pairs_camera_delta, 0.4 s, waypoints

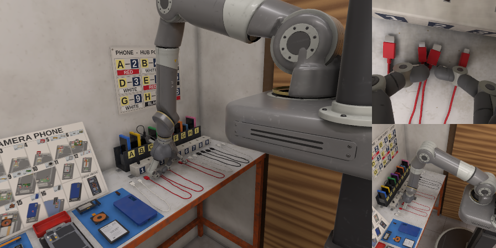R -107 217 1016, -11 86 50, 63 -33 70, 6, tips 0 -19 158, 30 125 157, 0 11 160, -30 125 157. Base. Camera 1267, -4 -96 -27

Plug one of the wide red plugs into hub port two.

position x=+1 y=+2 z=+1 rotation rx=+0.1 ry=+0.1 rz=-0.2 grip=-6 thumb thumb_x=+0 thumb_y=+15 thumb_z=-8 index index_x=+0 index_y=-10 index_z=+8 middle middle_x=+0 middle_y=-21 middle_z=-14 ring ring_x=+0 ring_y=-11 ring_z=+9 | base forward=+0 left=+0 turn_left=+0.0
